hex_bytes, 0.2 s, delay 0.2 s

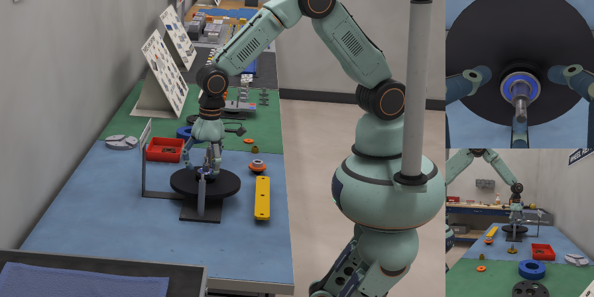R -4 692 1656, -1 100 -1, -55 -1 -84, 69, tips 0 -43 146, 37 21 146, -37 21 146. Base. Camera 1648, 2 36 93, 100 -6 0

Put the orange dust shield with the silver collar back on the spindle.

8067986D8800800800818800800800800800800800800800800800800
